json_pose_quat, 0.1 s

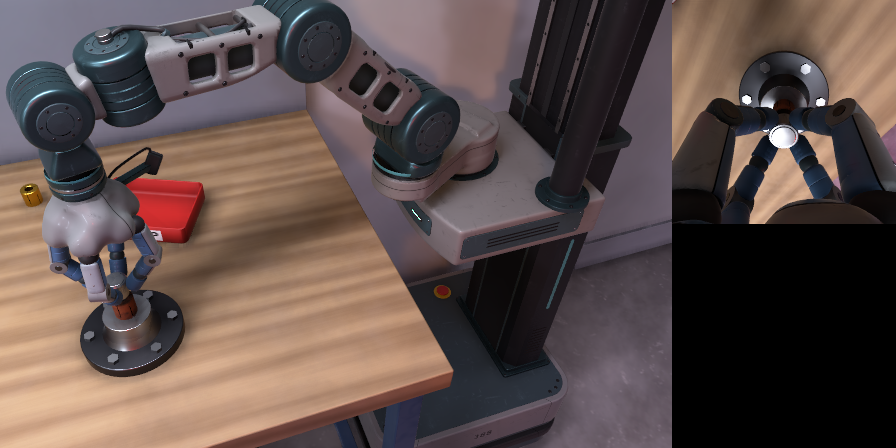R 662 212 113, 0 0 -100, 21 98 0, 22, tips 0 -21 157, 21 0 157, 0 21 158, -21 0 157. Base. Camera 561 798 704, -23 -69 -68, -95 32 0
{"arm": {"position": [0.662, 0.212, 0.113], "rotation": [0.001, -0.106, -0.994, 0.002], "gripper": 0.022, "thumb": [0.000, -0.021, 0.157], "index": [0.021, 0.000, 0.157], "middle": [0.000, 0.021, 0.158], "ring": [-0.021, 0.000, 0.157]}, "base": [0.000, 0.000, 0.000]}

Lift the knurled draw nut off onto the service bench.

{"arm": {"position": [0.663, 0.212, 0.116], "rotation": [0.000, 0.150, -0.989, 0.002], "gripper": 0.008, "thumb": [0.000, -0.008, 0.151], "index": [0.002, 0.000, 0.147], "middle": [0.000, 0.001, 0.147], "ring": [-0.002, 0.000, 0.147]}}
